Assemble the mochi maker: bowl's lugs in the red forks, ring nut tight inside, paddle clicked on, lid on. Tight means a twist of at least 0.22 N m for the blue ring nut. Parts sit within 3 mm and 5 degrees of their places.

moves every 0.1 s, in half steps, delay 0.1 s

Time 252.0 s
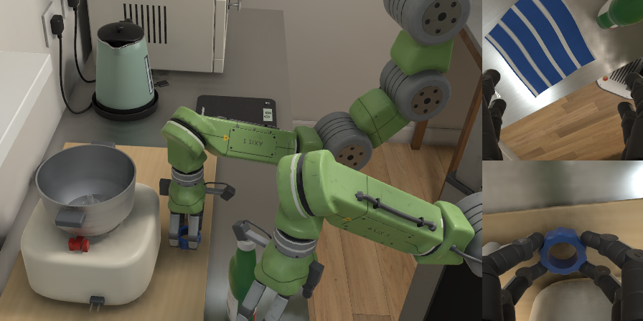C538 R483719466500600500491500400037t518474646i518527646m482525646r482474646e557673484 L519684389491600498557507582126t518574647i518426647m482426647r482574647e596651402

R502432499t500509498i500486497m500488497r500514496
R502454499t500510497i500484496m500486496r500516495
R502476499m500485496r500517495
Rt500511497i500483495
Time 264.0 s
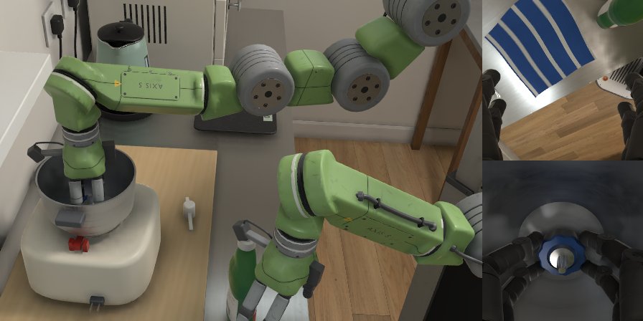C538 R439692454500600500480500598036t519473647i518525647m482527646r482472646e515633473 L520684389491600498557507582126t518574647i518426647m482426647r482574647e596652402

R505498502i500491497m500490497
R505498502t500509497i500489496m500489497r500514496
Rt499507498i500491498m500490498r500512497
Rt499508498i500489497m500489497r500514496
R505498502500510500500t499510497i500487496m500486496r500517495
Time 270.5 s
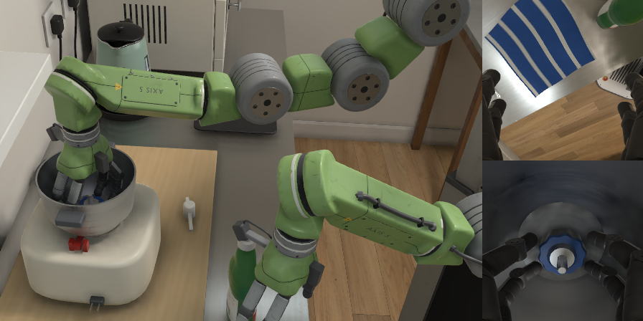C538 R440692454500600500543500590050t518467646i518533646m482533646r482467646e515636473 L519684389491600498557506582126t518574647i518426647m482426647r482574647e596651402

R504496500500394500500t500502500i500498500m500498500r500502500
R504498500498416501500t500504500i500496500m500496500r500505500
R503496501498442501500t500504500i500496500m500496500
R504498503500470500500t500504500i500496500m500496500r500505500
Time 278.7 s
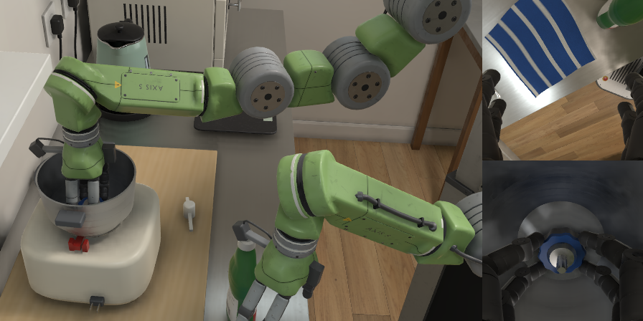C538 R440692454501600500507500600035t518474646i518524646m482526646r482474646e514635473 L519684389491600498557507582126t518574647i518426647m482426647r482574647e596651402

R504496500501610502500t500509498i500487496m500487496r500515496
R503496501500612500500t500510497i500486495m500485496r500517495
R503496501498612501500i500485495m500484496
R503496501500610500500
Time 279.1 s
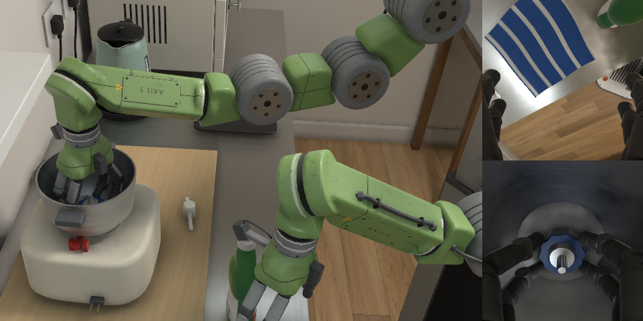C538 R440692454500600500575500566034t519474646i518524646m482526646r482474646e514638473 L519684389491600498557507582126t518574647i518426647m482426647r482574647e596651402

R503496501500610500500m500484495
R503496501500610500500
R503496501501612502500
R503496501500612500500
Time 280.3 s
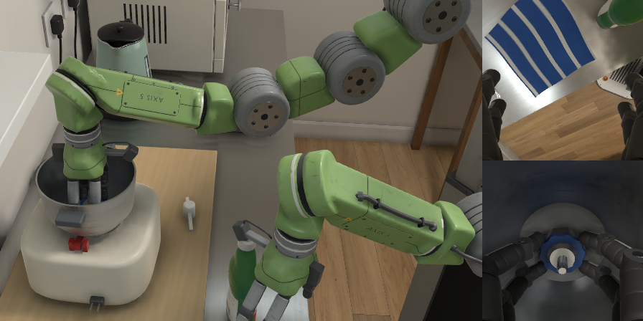C538 R440692454500600499485499401034t519475646i518524646m482526646r482474646e514645473 L519684389491600498557507582126t518574647i518426647m482426647r482574647e596651402

R504496503500610500500
R504496503500610500500
R504496503500608500500
R504496503500594500500
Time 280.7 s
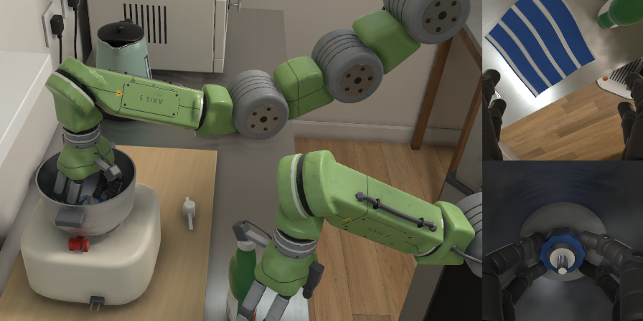C538 R440692454500600500420500440034t519475646i518524646m482526646r482474646e513646473 L519684389491600498557507582126t518574647i518426647m482426647r482574647e596651402

R504496503500578500500
R504496503500564500500
R504496503500552500500
R504496503500538500500
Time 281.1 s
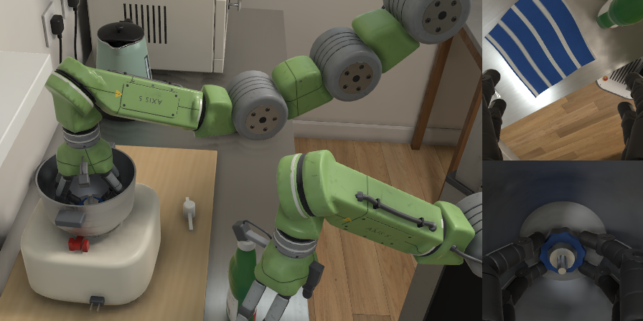C538 R439692454500600500401500488033t519475646i518524646m482525646r482474646e513646473 L519684389491600498557507582126t518574647i518426647m482426647r482574647e596651402

R504496503500528500500
hold
R504496503501508502500
hold
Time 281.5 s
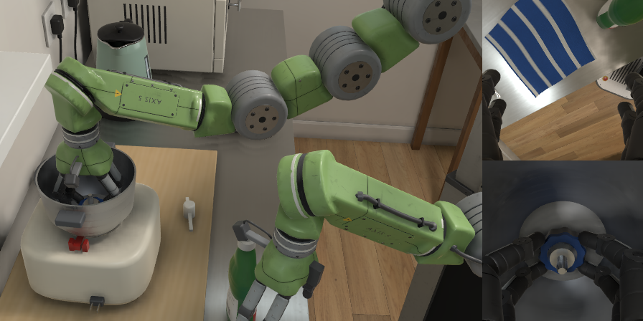C538 R439692454500600500400500503033t519475646i518524646m482525646r482474646e513646473 L519684389491600498557507582126t518574647i518426647m482426647r482574647e596651402

Rt499509498i501485495m501485496r501516495
hold
Ri501485495m501485496r501516495
Rt500507498i501489496m501489497r501512496
R504494503t500502499i500496499m500496499r500504499
Rt500499500i500501500m500501500r500499500
Rt500499500m500501500r500499500
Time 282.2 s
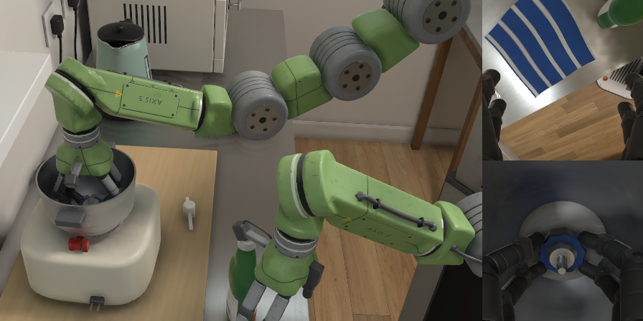C538 R439692454500600500400500503036t519473646i518525646m482526646r482473647e513646473 L519684389491600498557507582126t518574647i518426647m482426647r482574647e596651402

Rt500499500i500502500m500502500r500499500
Rt500498500i500502500m500503500r500498500
Rt500496500i500505500m500505500r500495500
Rt499495500i500506500m500505500r500494500
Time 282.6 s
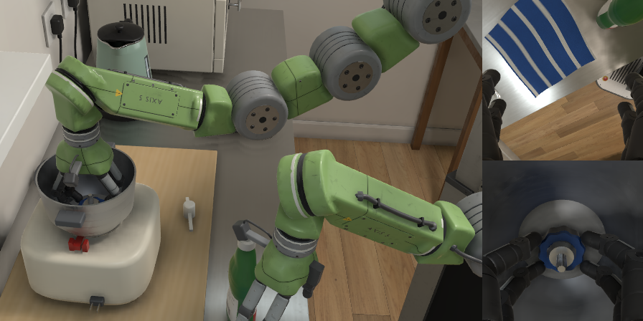C538 R439692454500600500400500504041t519471646i518528646m482528646r482471647e513646473 L519684389491600498557507582126t518574647i518426647m482426647r482574647e596651402

Rr500496500
Rt500499500
Ri500501500
R506492499498496501500
R507482501499490503500
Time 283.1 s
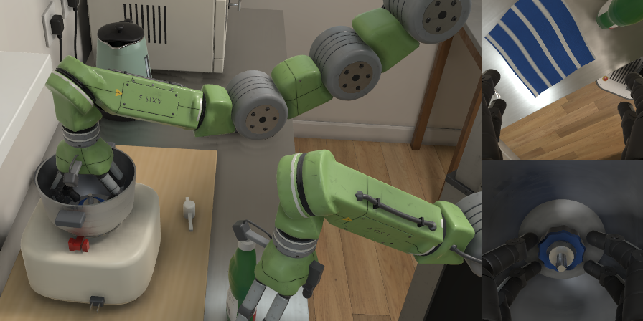C538 R439692454500600500400500505050t519467646i518533646m482532646r482467647e513646473 L519684389491600498557507582126t518574647i518426647m482426647r482574647e596651402

R508464502499478507500
R511444503502462512500
R516426507505446518500
R519416510508436523500t500502500i500498500m500498500r500503500
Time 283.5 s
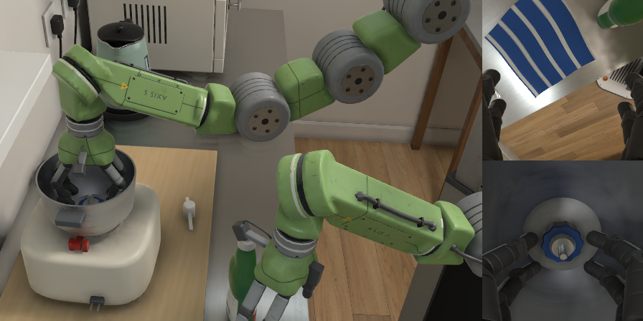C538 R440686455495600500401495489050t519467646i518533646m482532646r482467647e515647473 L519684389491600498557507582126t518574647i518426647m482426647r482574647e596651402

R524420514510436526500t500508500i500492500m500492500r500508500
R530434520511440528500t500511500i500488500m500489500r500512500
R534448524514444529500t500511500i500488500m500489500r500512500
R538458527518446529500t500502500i500496499m500497500r500504499
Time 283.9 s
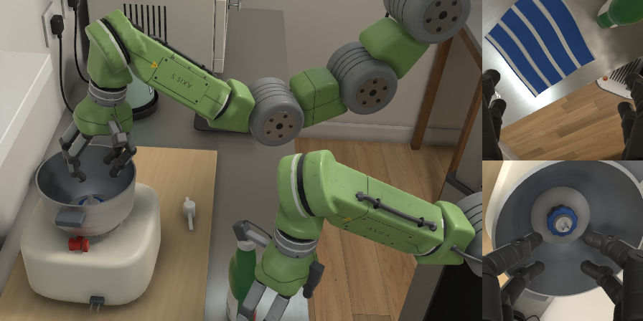C538 R443670457476597500417480448037t519474646i518527646m482526646r482473647e522650474 L520684389491600499557506582126t518574647i518426647m482426647r482574647e596651402

R544466533523442528500t500506498i500491497m500491498r500510497
R549474539528438525500t500502500i500498500m500498500r500502500
R562482548533428518500t500504499i500495499m500495499r500505499
R571490556539422512500t500499502i500502502m500501502r500498502
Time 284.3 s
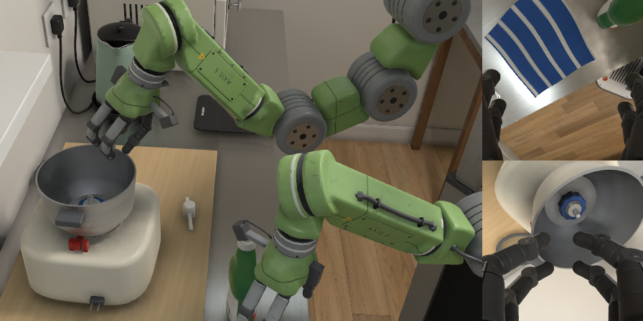C538 R451663464457590500450476417021t519481645i518518645m482518645r482483645e534658478 L519684389491600499557506582126t518574647i518426647m482426647r482574647e596651402

R576502561545416507500t500501500i500498500m500498500r500502500
R574516562549414502500t500505499i500492498m500492498r500509498
R569532557547412494500t499500500i500501500m500501500r500499500
R562548552546414488500t500498501i500503501m500503501
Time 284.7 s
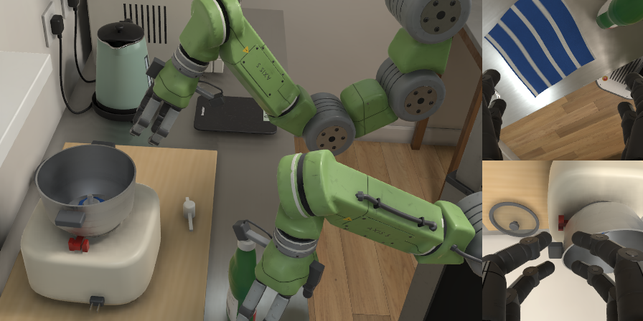C538 R465663476451587500506503400017t519483646i518516645m482516646r482484646e549663485 L520684389491600499557506582126t518574647i518426647m482426647r482574647e596651402

R554560547542416485500
R548564540539416483500r500497501
R538564531534422479500
R530564524530426476500
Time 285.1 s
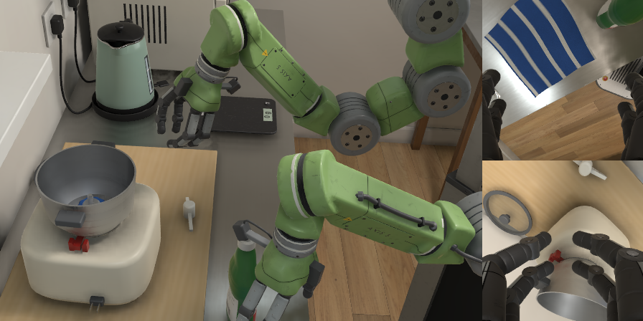C538 R478676486462592499568527432022t519481647i518519646m482518646r482481646e563664490 L520684389491600498557506582126t518574647i518426647m482426647r482574647e596651402

R521564516524432473500
R512564509518436471500
R506562506514438472500
R505562504509438472500
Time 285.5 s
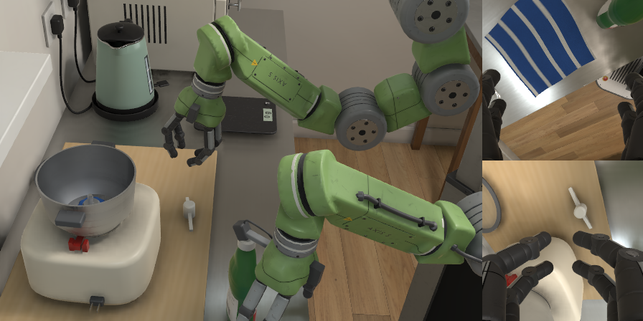C538 R481688489478598500593521470022t519481647i518519646m482519646r482481647e563662490 L520684389491600498557507582126t518574647i518426647m482426647r482574647e596651402

R504566503507446475500
R504568503503458480500
R504566500502472487500
R504560500501484493500
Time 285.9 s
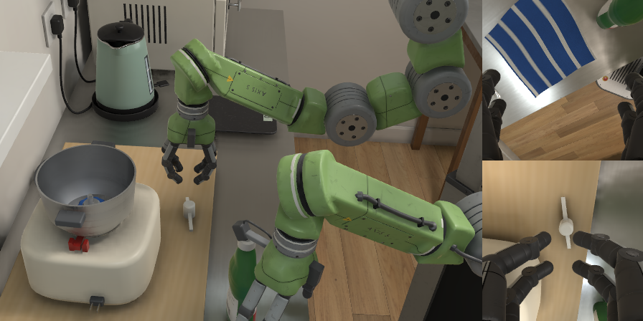C538 R482702490497600500600503508022t519481647i518519646m482519646r482481647e558660490 L519684389491600498557507582126t518574647i518426647m482426647r482574647e596651402

R504544500499492498500
R503528501
R503512501
hold
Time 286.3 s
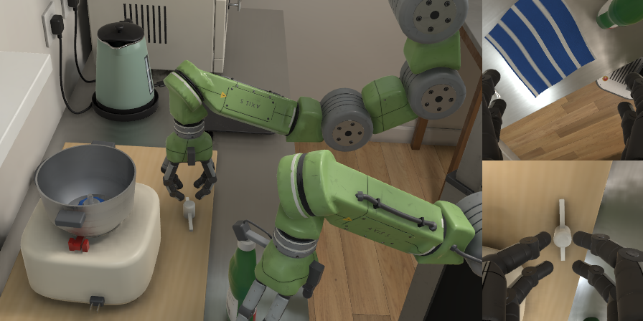C538 R482713490500600499599500516022t519481647i518519646m482519646r482481647e558664490 L520684389491600498557507582126t518574647i518426647m482426647r482574647e596651402

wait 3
R502498499
hold
hold
R502498499
hold
hold
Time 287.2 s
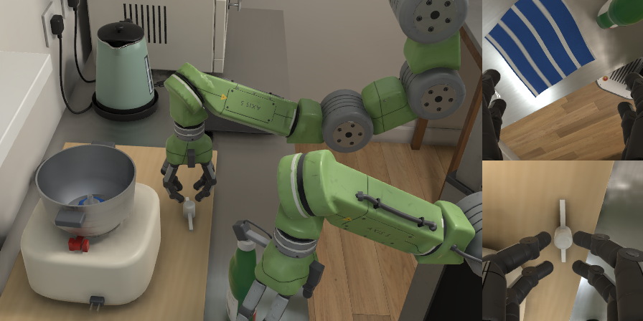C538 R482713490500600499599500515022t519481647i518519646m482519646r482481647e558664490 L519684389491600498557507582126t518574647i518426647m482426647r482574647e596651402

R503504498
R503514498
R503528498
R503538498t500503500i500498500m500498500r500503500
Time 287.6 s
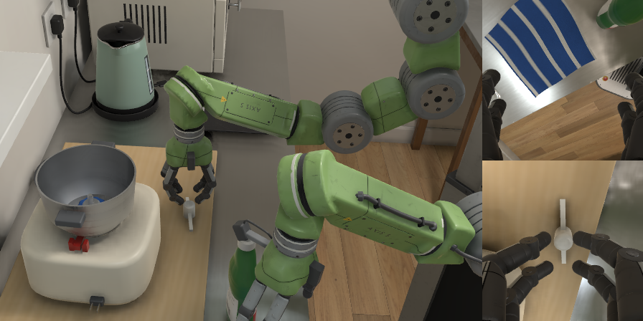C538 R482716490500600499599500515022t519481647i518519646m482519646r482481647e558665490 L520684389491600498557507582126t518574647i518426647m482426647r482574647e596651402

R503542498503500501500t500505500i500496500m500495500r500505500
R503538498t500505500r500505500
R504530500t500505500i500496500m500495500r500505500
R504520500t500505500i500496500m500495500r500505500
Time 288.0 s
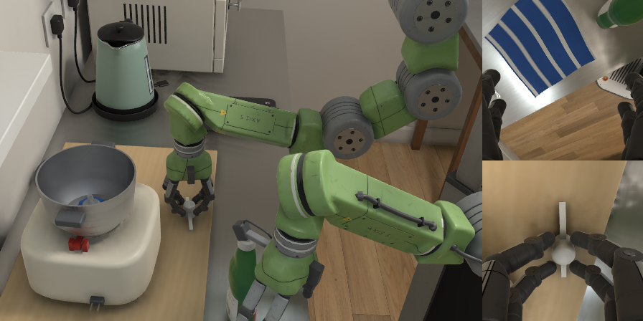C538 R482723490500600501599500516014t519486647i518516646m482515647r482485647e559668490 L519684389491600498557507582126t518574647i518426647m482426647r482574647e596651402

R503512501t500505500i500496500m500495500r500505500
Rt500505500i500496500m500495500r500505500
Rt500505500i500496500m500495500r500505500
Rt500501500i500499500m500499500r500501500
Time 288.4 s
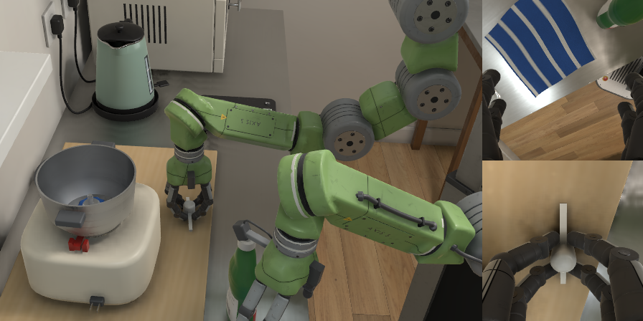C538 R482726490500600501599500515004t519491647i518512647m482510647r482490647e559669490 L520684389491600498557507582126t518574647i518426647m482426647r482574647e596651402

Rt500516491i500478488m500477487r500523487
Rt500530479i500459470m500458468r500542468
R502494499t500538469i500450453m500449451r500551451
R502484499i500450455m500450453r500549453
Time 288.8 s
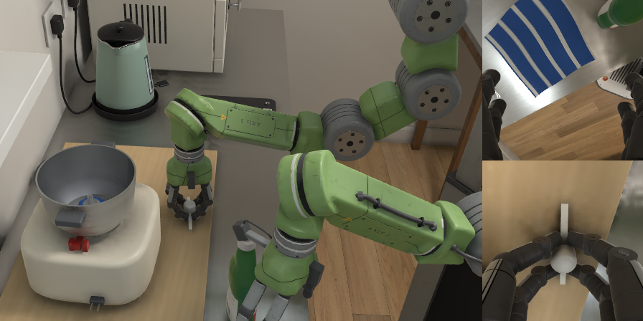C538 R482726490500600501599500515000t519494646i518510645m482508646r482492646e559669490 L519684389491600498557507582126t518574647i518426647m482426647r482574647e596651402

R503466498t499536472r500549454
R504448500
R503430501r500548455
R503426501
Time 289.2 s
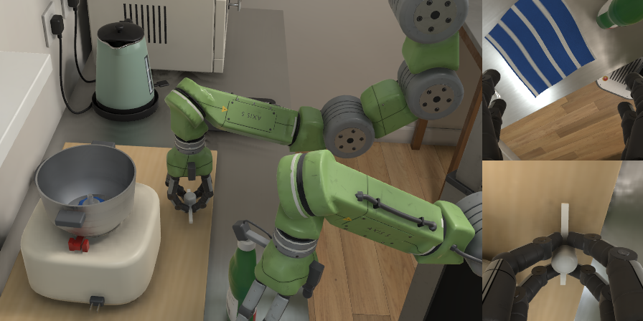C538 R482718490500600501599500515000t518495645i518510645m482508646r482493645e559667490 L519684389491600498557507582126t518574647i518426647m482426647r482574647e596651402

R502440499
R502458499
R502478499
hold
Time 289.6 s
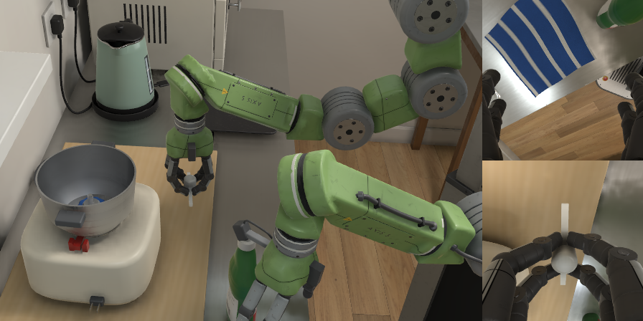C538 R482707490500600501599500516000t518495645i518510645m482508646r482493645e558662490 L520684389491600498557507582126t518574647i518426647m482426647r482574647e596651402

hold
R503488498499502503500
R503476498498502508500
R503456498500502516500
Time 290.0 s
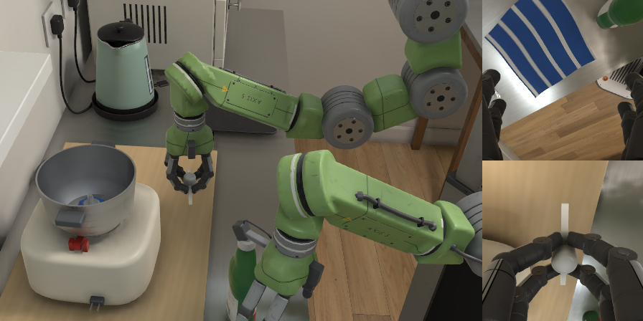C538 R482705489498600500599502515000t518495645i518510645m482508646r482493645e559662490 L519684389491600498557507582126t518574647i518426647m482426647r482574647e596651402

R501438497499502523500
R503420496499504531500
R502412495498506533500
R494408490500506532500
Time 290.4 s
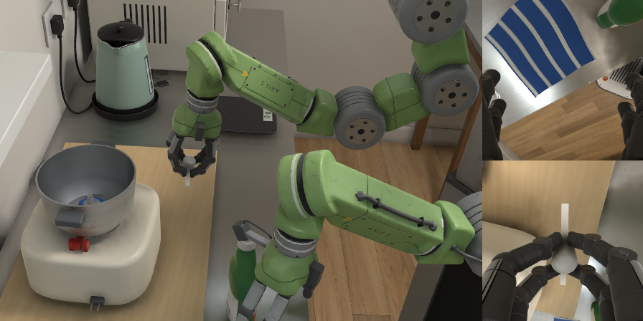C538 R481690489478597500597522512000t518495645i518510645m482508646r482493645e565662490 L520684389491600498557507582126t518574647i518426647m482426647r482574647e596651402

R484410484499504531500
R474414474497504527500
R461420464497506523500
R452428456497506520500
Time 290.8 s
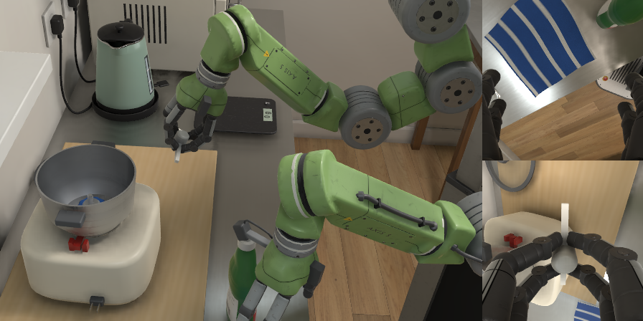C538 R477675485461592500592539509000t518495645i518510645m482508646r482493645e565661489 L520684389491600498557507582126t518574647i518426647m482426647r482574647e596651402

R445438451497506515500
R439452445497506511500t500535473
R434466441496506505500
R432484440496506497500
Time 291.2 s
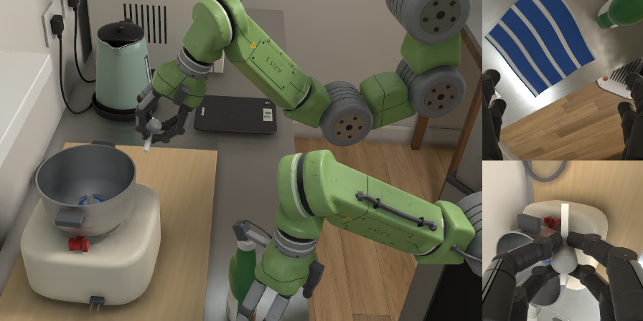C538 R464663475453588500588547504000t519495645i518510645m482508646r482493645e555657486 L519684389491600498557507582126t518574647i518426647m482426647r482574647e596651402

R432498440498504492500
R437512446498504485500
R446520453497504479500
R455528461499504473500
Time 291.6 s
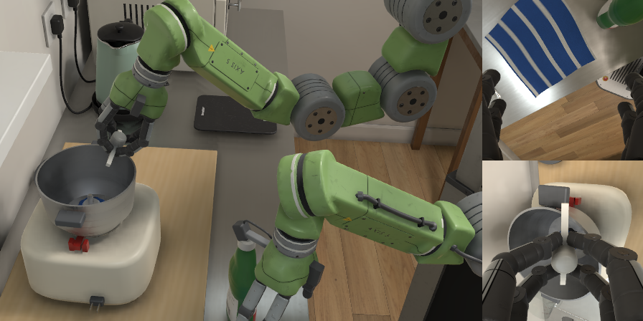C538 R449665462463593500593537499000t519495645i518510645m482508646r482493645e536648478 L519684389491600498557507582126t518574647i518426647m482426647r482574647e596651402

R462536469498504469500
R467542475499504466500
R472544479499504466500
R481542483498504469500
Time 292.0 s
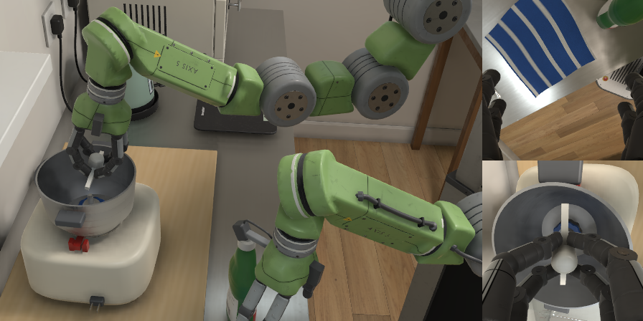C538 R442672456482598501598518497000t519495645i518510645m482508646r482493645e525640475 L519684389491600498557507582126t518574647i518426647m482426647r482574647e596651402

R487538489499502473500
R494528494498502480500
R498516497500502488500
hold
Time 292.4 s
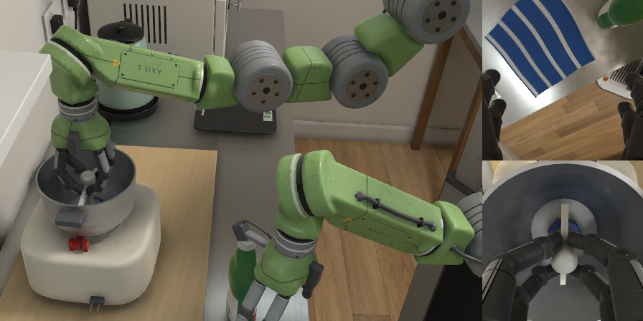C538 R439679454500600500600500495000t519495645i518510645m482508646r482493645e514631473 L519684389491600498557507582126t518574647i518426647m482426647r482574647e596651402

R504500500
hold
hold
R504504500
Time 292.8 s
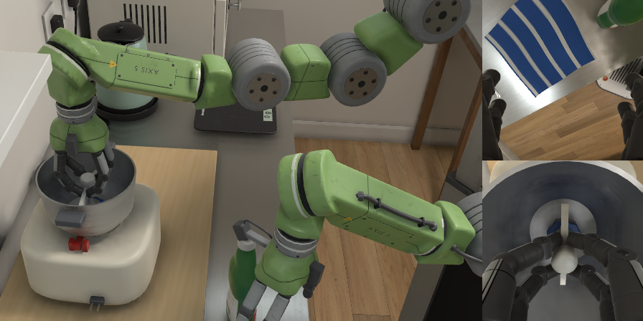C538 R439680454501600501600499495000t519495645i518510645m482508646r482493645e512630472 L520684389491600498557507582126t518574647i518426647m482426647r482574647e596651402

R504510500500498500500
R506520499
R506524499
R506528499
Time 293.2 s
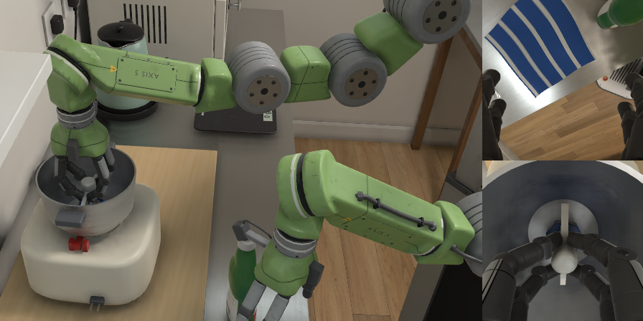C538 R439683454501600501600499495000t519495645i518510645m482508646r482493645e513632472 L519684389491600498557507582126t518574647i518426647m482426647r482574647e596651402

R504528500
R504530500
R504532500
R505540502
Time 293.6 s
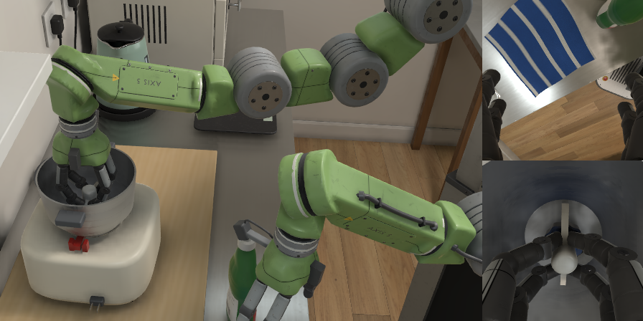C538 R439687454500600501600500495000t519495645i518510645m482508645r482493645e513634472 L520684389491600498557507582126t518574647i518426647m482426647r482574647e596651402

R503544501t500535472i500451457m500451455
R503542501501500497500
R504536503
R504520503
